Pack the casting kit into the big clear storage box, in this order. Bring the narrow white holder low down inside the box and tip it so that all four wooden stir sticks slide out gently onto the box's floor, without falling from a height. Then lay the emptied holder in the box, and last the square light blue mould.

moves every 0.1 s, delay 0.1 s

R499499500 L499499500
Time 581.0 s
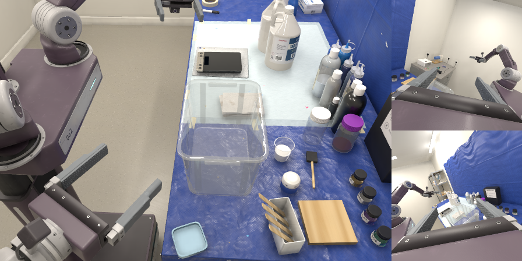C546 R468605329554507584583512445110e412556314 L485609471521507403404485478110e437564502

R499501500 L499501500
R499505500e500505500 L499505500e500505500
R499510500e500511500 L499510500e500511500
R499515500e500517501 L499515500e499517500
R499520500e500521500 L499520500e500521500
R499525500e501524499 L499525500e501524501
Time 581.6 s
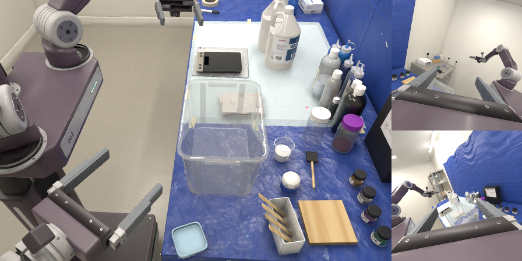C546 R468609329554507584583512445110e412560314 L485613471521507403404485478110e437568502

R499526500e501524498 L499526501e501524501
R499523500e500522499 L499523501e500523501
R499522500e500522500 L499522500e500522500
R499522501e500522500 L499522500e500522500
R499520501e500521500 L499520500e500521500
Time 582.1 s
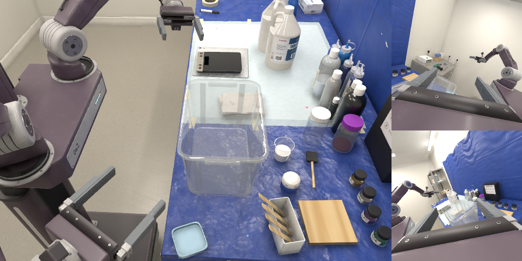C546 R468622329554507584583512445110e413573313 L485626471521507403404485478110e437581502

R499520500e500520500 L499520500e500520500
R499519500e500520500 L499519500e500520500
R499519500e500520500 L498519500e499520500
R499519500e500521500 L499520500e500520500
R498519500e500520500 L499520500e500520500
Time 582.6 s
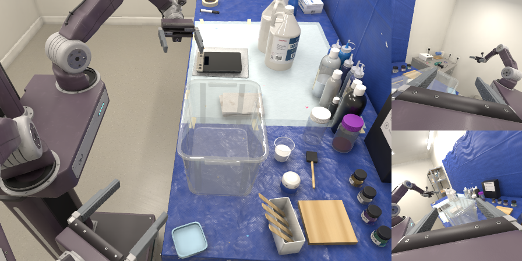C546 R468634329554507584583512445110e413586313 L485638471521507403404485478110e437594502

R499520500e500520500 L499520500e500520500
R499519500e500520501 L499518500e499520500
R499520500e500521501 L499520500e500521500
R499521500e500521500 L499521500e500521500
R499521500e500521500 L499520500e500521500
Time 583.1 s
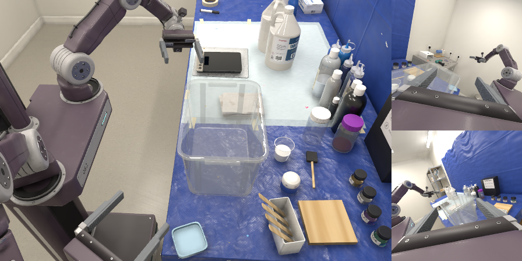C546 R468644329554507584583512445110e413594314 L485648471521507403404485478110e437602502

R499520500e500521501 L499520501e500521500
R499520500e500521501 L499520501e500521500
R499518500e500520501 L499518500e499520499
R499514501e499518503 L499514500e498517498
R499508500e499511503 L499509500e499512499
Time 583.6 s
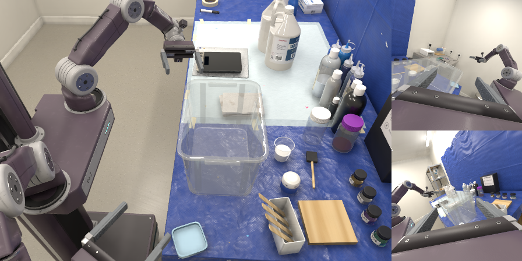C546 R468654329554507584583512445110e413605314 L485658471521507403404485478110e437613502

R499503500
hold
hold
hold
R501501500
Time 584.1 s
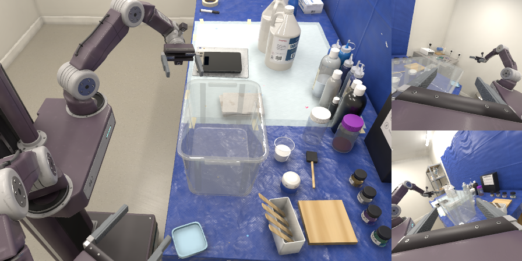C546 R468657329554507584583512445110e412608314 L485661471521507403404485478110e437616502

R511508501498503500500
R524516502497507499492
R536524503495510499500
R543529504494512500469
R546531504494514501500
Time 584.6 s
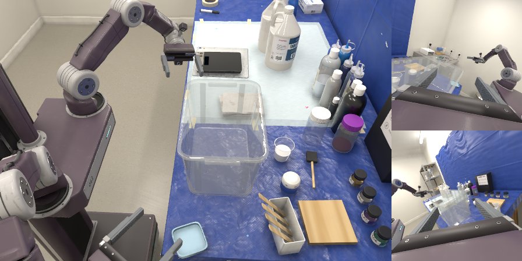C546 R480664330562511577577508437088e418610315 L485661471521507403404485478110e437616502

R547532503494515501478
R547532503495515502500
R546532503495514503477
R546533503495515503500
R546533504495515503480
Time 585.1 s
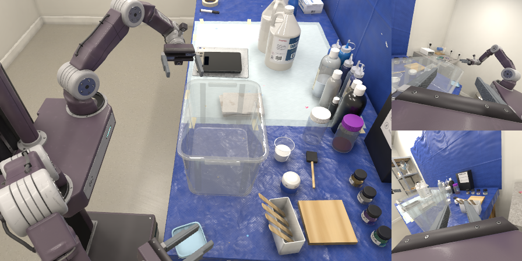C546 R505681332578519559560504420034e430616319 L485661471521507403404485478110e437616502

R545532504496516504500
R545532504496516504500
R545531505497516504500
R545531505497516504500
R545530506497517505500
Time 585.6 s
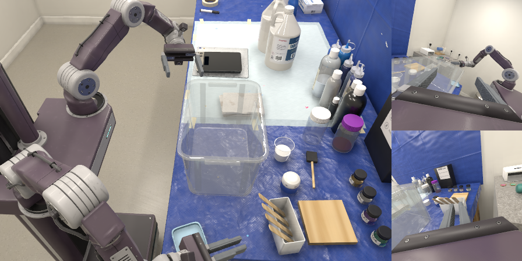C546 R527696334589526538539502408014e442623326 L485661471521507403404485478110e437616502

R545528508497516504500
R539522509497514504500
R530515507498511503500
R516507504499507501500
hold
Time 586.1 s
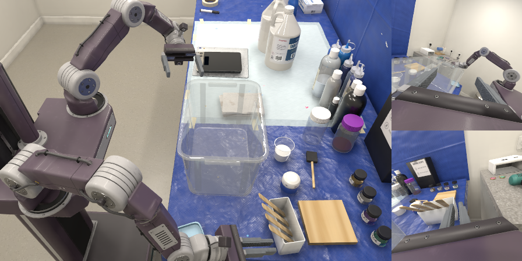C546 R549710338593534515515500401014e454633340 L485661472521507403404485478110e436616502

hold
R499499499500501500500
hold
hold
R508501502500500498500
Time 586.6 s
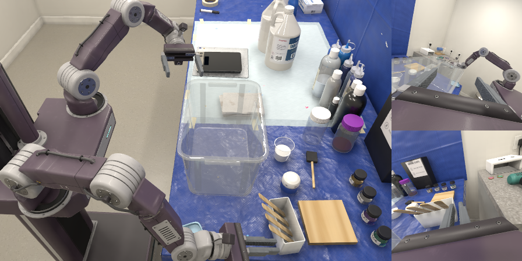C546 R550710338593534512513500401014e454633341 L485661472521507403404485478110e436616502

R516503503500501496500
R521505505501501495500
R522505505501500495500
R521504505501500495500
R518502505501501495500
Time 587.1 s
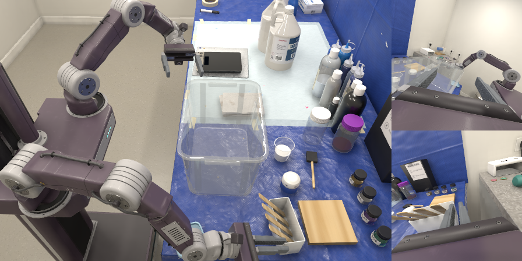C546 R558712340595528512513500401014e457642343 L485661472521507403404485478110e436616502

R513501506
R510500508
R509500508500500500500
R508501506500500501500
R508505504499500504500
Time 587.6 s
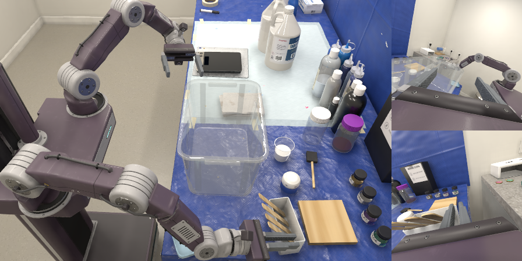C546 R566714344596525512512500401014e460650346 L485661472521507403404485478110e436616502

R509508502499500507500
R508510501499500509500
R506510500499500510500
R503508500499500509500
R502505500499500506500
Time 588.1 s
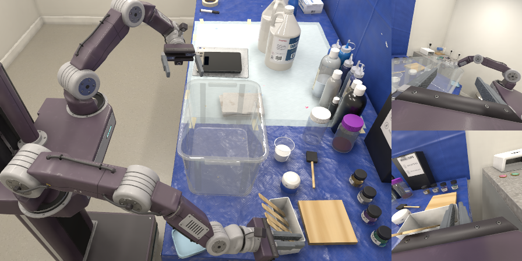C546 R571718345592536512513500401014e460652348 L485661472521507403404485478110e436616502

R500502500499500503500
hold
hold
R499499499500500500487
hold
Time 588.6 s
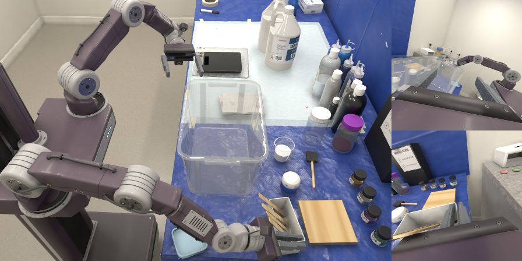C546 R572720345590542511513500401014e460653348 L485661472521507403404485478110e436616502

hold
hold
hold
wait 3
R498499500
hold
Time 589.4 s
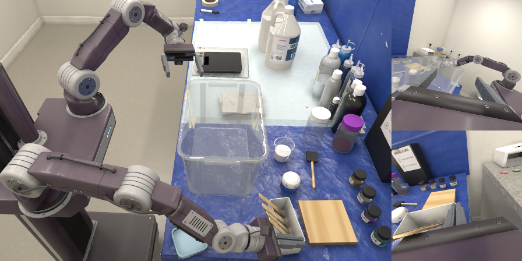C546 R572720345590542512513500401003e460653348 L485661472521507403404485478110e436616502

hold
hold
R497493499
R496488499
R496485500
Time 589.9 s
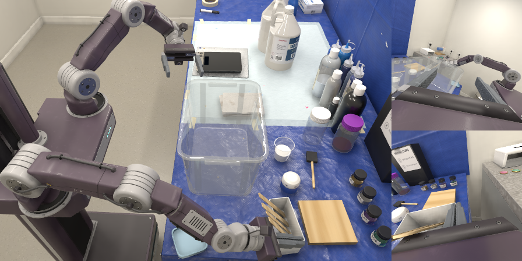C546 R571718345590542511513500401003e460650348 L485661472521507403404485478110e436616502

R496486500
R497490500
hold
hold
hold
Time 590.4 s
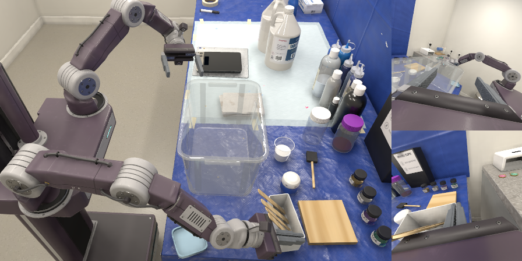C546 R570714345590542511513500401003e460646348 L485661472521507403404485478110e436616502

R496490499
R493480499
R489469499501499500500
R486463498 L499499497
R484459497502499501500 L505498488502500498500
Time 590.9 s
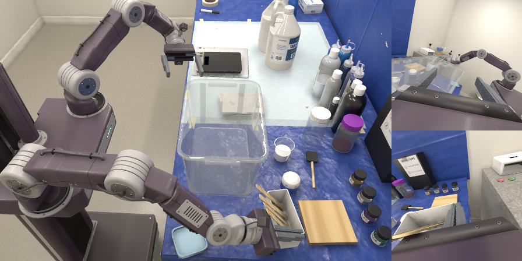C546 R567703345590542512513500401003e457634348 L485661471521507403404485478110e437616502

R484458496502498501500 L513497477504501497500
R483458496 L520496465506501496500
R483458496501498500500 L524496457508501496500
R481458496 L524496454508500497500
R480459497502498500500 L524496455507500497500
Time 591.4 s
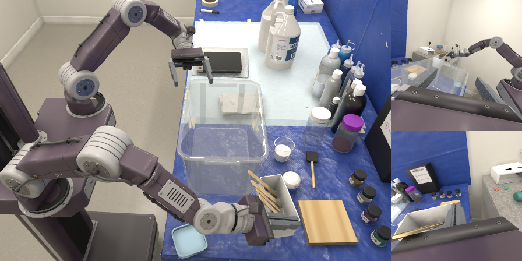C546 R558682343589542515516502401003e447615347 L496660453520516403403493479110e441610490

R478459498502498501500 L523496455507500498500
R477460500502498501500 L523496454507499498500
R476462503502498500500 L522496453507499499500
R475464506502498500500 L521496453507499500500
R473467513502497501500 L520497453506499500500
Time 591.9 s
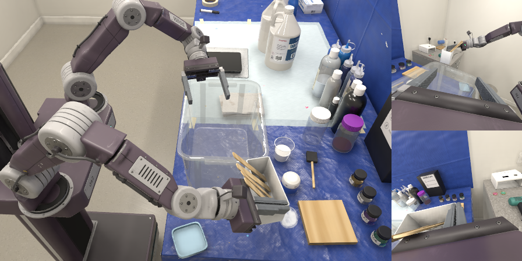C546 R548664343589542519519505402003e437603348 L507658432520526406402497479110e443605478

R472471521502497501500 L520497453506498500500
R474479529502497501500 L519498453506498500500
R478487533502497501500 L517497454506498500500
R484494531 L513498459505498500500
R489498524501498500500 L510499467504498500500
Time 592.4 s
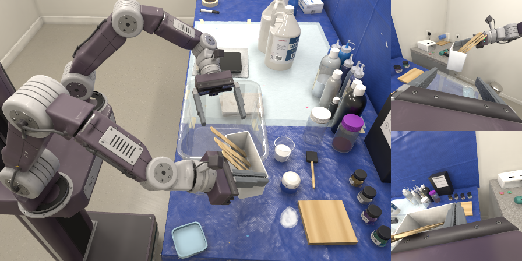C546 R535653357587542524523508403003e422591355 L517657405521537410403499477110e445604462

R494499514 L505499481
R497499506
hold
L499499501
hold
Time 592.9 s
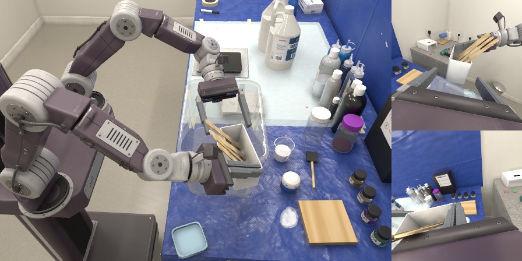C546 R534653361587542525524508403003e421591357 L518657400522539411403500476110e445604459

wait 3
L498498501
hold
L498499500
hold
hold
L502502490
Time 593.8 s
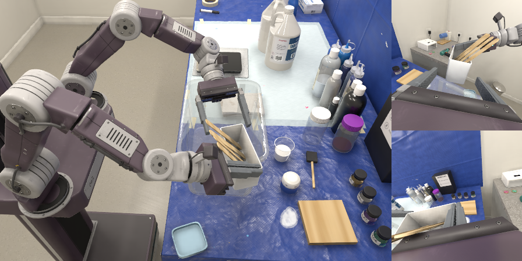C546 R534653361587542525524508403003e421591356 L518657400522539411403500476110e445603459

L504504478
L507507468
L508508463
L507508465
L505506472
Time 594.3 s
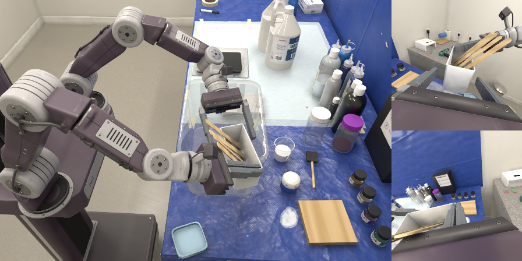C546 R534653361587542525524508403003e421591357 L521660388522539410403500476110e448607454

R498499501 L502502485
hold
hold
L499499501500500499460
L499499501500500499460
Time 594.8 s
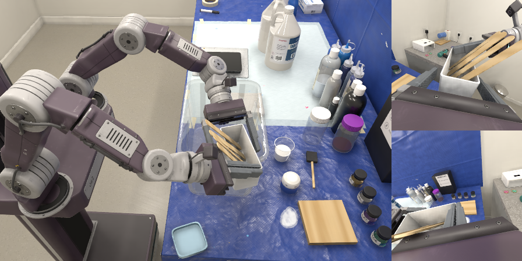C546 R534653361587542525524508403003e421591357 L523662380522539411403500476110e450609450

L499499500500500500460
L499499500500500500462
hold
hold
hold
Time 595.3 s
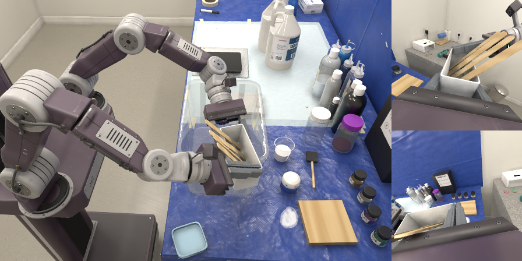C546 R534653361587542525524508403003e421591356 L523662380522539411403500476066e450609450

hold
R499499501500500500511
hold
hold
hold
R494497499
